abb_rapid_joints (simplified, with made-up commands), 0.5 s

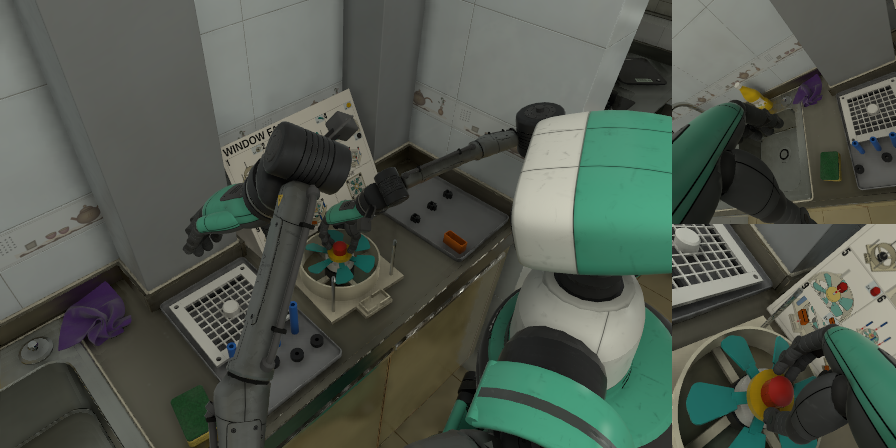R joints 86 67 -95 117 48 -55 59, 505 -217 874, -1 1 -100, 99 10 -1, 35, tips 14 22 125, 23 71 125, 6 72 125, -10 42 59, -21 40 54. L joints 107 49 -50 114 81 -114 57, 424 172 1247, 0 0 -100, -100 0 0, 96, tips 15 12 123, 21 -106 124, 4 -106 125, -13 -107 122, -28 -104 102. Torso joints 253. Base. Camera 110 507 1719, 36 -64 -69, -87 -49 1
T_ROB_R: MoveAbsJ [85.6,66.6,-95.4,117.0,47.7,-54.9,59.0], v10, fine, tool0;
T_ROB_R: g_MoveTo 34.7;
T_ROB_R: Set_thumb [13.9,21.7,124.5];
T_ROB_R: Set_index [23.5,71.0,125.1];
T_ROB_R: Set_middle [6.2,71.7,125.5];
T_ROB_R: Set_ring [-10.0,41.7,59.3];
T_ROB_R: Set_little [-21.5,39.8,54.4];
T_ROB_L: MoveAbsJ [106.6,48.8,-50.2,114.2,80.8,-113.7,57.3], v10, fine, tool0;
T_ROB_L: g_MoveTo 96.0;
T_ROB_L: Set_thumb [15.1,12.0,123.1];
T_ROB_L: Set_index [21.1,-105.7,124.2];
T_ROB_L: Set_middle [4.0,-106.2,125.3];
T_ROB_L: Set_ring [-12.5,-106.9,121.6];
T_ROB_L: Set_little [-28.1,-104.4,102.2];
Set_torso [252.7];
Set_base [0.0,0.0,0.0];

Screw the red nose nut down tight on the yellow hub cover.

T_ROB_R: MoveAbsJ [88.9,66.9,-97.7,103.0,96.9,-41.1,-21.1], v150, fine, tool0;
T_ROB_R: Set_thumb [14.2,21.8,124.6];
T_ROB_R: Set_index [23.5,71.1,125.1];
T_ROB_R: Set_middle [6.2,71.5,125.5];
T_ROB_R: Set_ring [-10.0,40.6,64.8];
T_ROB_R: Set_little [-21.5,39.7,57.1];
T_ROB_L: MoveAbsJ [106.5,48.9,-50.2,114.2,80.7,-113.6,57.3], v10, fine, tool0;
Set_base [0.0,0.1,0.0];
